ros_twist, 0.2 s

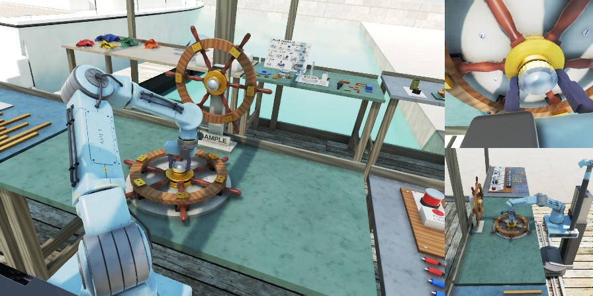R 566 95 75, 0 0 -100, -19 98 0, 53. Base. Camera -251 -288 651, 84 26 -48, 34 -94 8

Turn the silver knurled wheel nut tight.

twist: {linear: {x: -0.026, y: -0.003, z: 0.000}, angular: {x: -0.04, y: -0.01, z: -1.12}}
gripper: {position: 0.044}
cmd_vel: {linear: {x: 0.000, y: 0.000}, angular: {z: 0.00}}
